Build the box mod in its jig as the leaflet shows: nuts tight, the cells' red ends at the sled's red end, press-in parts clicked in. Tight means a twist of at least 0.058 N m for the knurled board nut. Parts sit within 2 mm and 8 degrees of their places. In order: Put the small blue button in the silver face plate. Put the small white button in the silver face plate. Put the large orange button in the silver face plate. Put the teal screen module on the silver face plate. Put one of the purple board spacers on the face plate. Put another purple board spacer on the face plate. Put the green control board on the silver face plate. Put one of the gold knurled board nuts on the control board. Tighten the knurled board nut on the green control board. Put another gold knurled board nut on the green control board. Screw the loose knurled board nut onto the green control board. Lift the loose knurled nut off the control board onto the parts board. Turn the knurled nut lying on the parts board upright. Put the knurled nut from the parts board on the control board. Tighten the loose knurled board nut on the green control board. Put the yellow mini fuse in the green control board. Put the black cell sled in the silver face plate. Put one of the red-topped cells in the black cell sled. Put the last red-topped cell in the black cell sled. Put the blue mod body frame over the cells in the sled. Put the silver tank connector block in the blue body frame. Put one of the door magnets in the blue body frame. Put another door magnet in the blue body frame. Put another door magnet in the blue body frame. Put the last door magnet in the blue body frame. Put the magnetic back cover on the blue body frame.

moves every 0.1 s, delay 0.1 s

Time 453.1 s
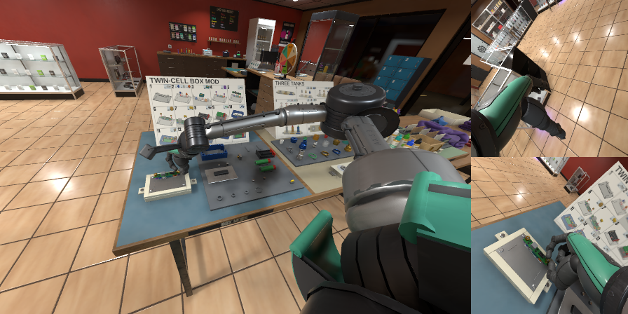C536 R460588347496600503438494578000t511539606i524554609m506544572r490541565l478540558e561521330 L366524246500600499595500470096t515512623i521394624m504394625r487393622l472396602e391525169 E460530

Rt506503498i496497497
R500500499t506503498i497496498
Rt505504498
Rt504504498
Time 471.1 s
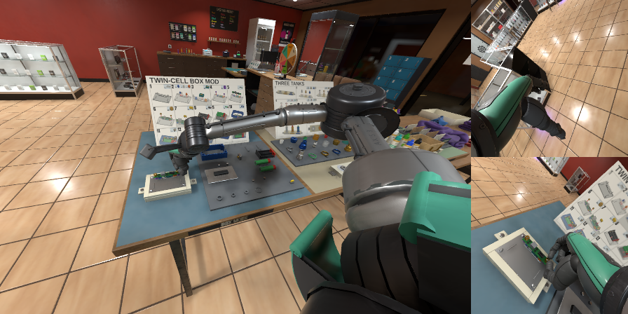C536 R460588347496600503438495578000t516537606i519556608m506544572r490541565l478540558e561521330 L365524246500600499595500470096t515512623i521394624m504394625r487393622l472396602e391525169 E460530

Rt502497499i499505500
Rt499497500i501504500
Rt494499500i505501500
Rt490501501i508498500
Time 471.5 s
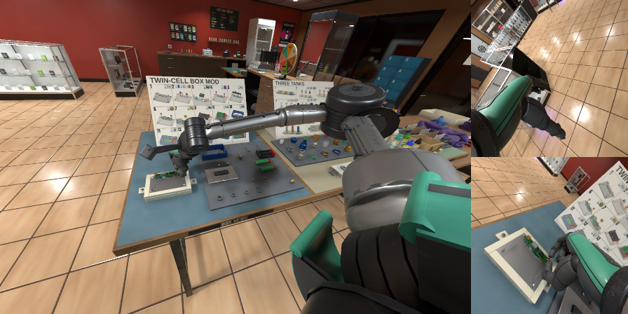C536 R460588347496600503438495578004t517534605i520560608m506544572r490541565l478540558e562521330 L366524246500600499595500470096t515512623i521394624m504394625r487393622l472396602e391525169 E460530

Rt490502500i508496500
Rt495503500i504496500
Rt500505499i500494499
Rt504506499i496493498
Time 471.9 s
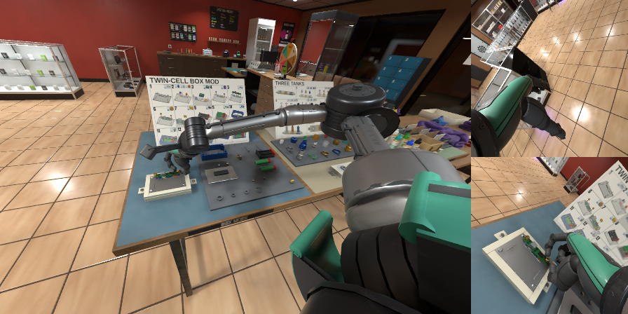C536 R460588348496600503438495578000t508537605i527556608m506544572r490541565l478540558e562521330 L366524246500600499595500470096t515512623i521394624m504394625r487393622l472396602e391525169 E460530

Rt505506499i495493498
Rt505503500
hold
Rt505502499i498497498
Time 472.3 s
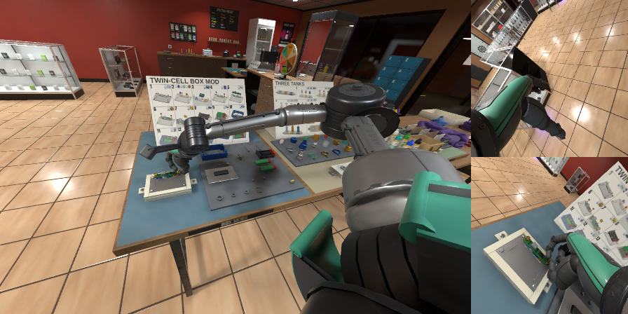C536 R460588347496600504438494578000t510540606i524554609m506544572r490541565l478540558e562521330 L366524246500600499595500470096t515512623i521394624m504394625r487393622l472396602e391525169 E460530

Rt505502498i497497497
Rt506502498i497497497
Rt507502498i497497497
Ri498496498
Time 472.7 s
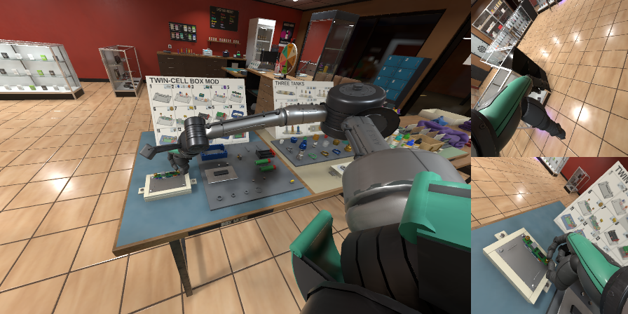C536 R460588347496600504438494578000t512538606i521555608m506544572r490541565l478540558e561521330 L365524246500600499595500470096t515512623i521394624m504394625r487393622l472396602e391525169 E460530

Rt506503498
Rt505504498
Rt503498500i499502500
Rt503497499i499505499
